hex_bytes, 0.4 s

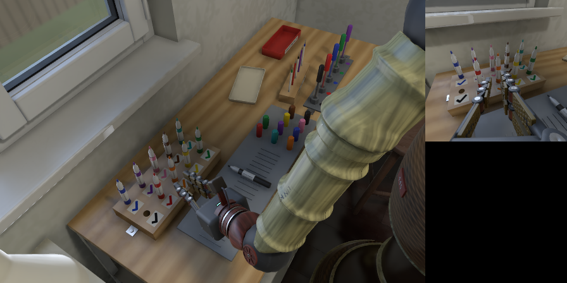R -100 657 438, -58 39 72, 78 -1 63, 19. Camera 755, -4 76 65, 100 6 0

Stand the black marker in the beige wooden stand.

7A0A017B16F04B28AEDA5
